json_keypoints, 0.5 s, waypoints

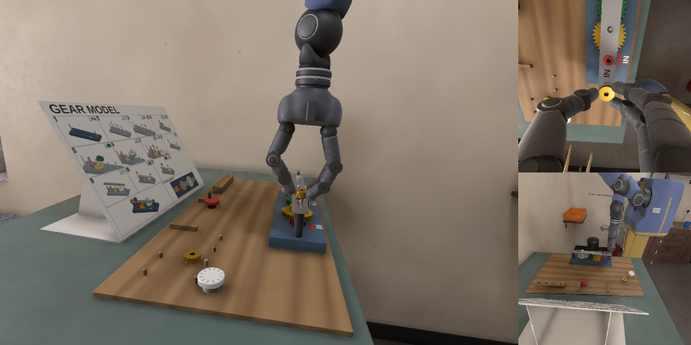R 475 -496 139, 1 0 -100, -100 9 -1, 19, tips 0 -21 177, 15 21 178, -15 19 178. Base. Camera 543 -32 272, 3 -97 -24, -100 -4 6
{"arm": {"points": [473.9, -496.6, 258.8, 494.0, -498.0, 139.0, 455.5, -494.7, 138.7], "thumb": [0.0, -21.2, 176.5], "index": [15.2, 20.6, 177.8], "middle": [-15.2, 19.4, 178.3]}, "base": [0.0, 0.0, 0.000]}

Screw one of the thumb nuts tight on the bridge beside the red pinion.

{"arm": {"points": [474.2, -500.1, 248.1, 486.9, -501.1, 128.2, 463.2, -499.1, 128.1], "thumb": [0.0, -17.4, 175.5], "index": [15.2, 17.6, 176.8], "middle": [-15.2, 17.3, 177.8]}}
